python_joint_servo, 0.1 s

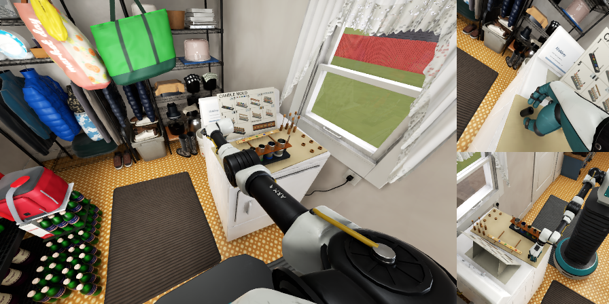R joints 62 4 22 -3 -47 10, 707 -270 971, 1 -1 -100, 98 -19 1, 29, tips 15 25 125, 24 69 125, 6 69 126, -10 41 66, -21 39 60. Torso joints 443. Base. Head -26 43. Camera 51 -9 1555, 66 -33 -67, -44 -90 1
arm.servo_j([1.088, 0.067, 0.377, -0.059, -0.827, 0.169])
arm.gripper.move(0.029)
arm.move_thumb(0.015, 0.025, 0.125)
arm.move_index(0.024, 0.069, 0.125)
arm.move_middle(0.006, 0.069, 0.126)
arm.move_ring(-0.010, 0.041, 0.066)
arm.move_little(-0.021, 0.039, 0.060)
torso.move(0.443)
base.move(0.000, 0.000, 0.000)
head.move(-0.451, 0.752)

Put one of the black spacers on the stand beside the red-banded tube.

arm.servo_j([1.087, 0.063, 0.342, -0.070, -0.785, 0.178])
arm.move_index(0.024, 0.069, 0.126)
arm.move_little(-0.021, 0.039, 0.059)
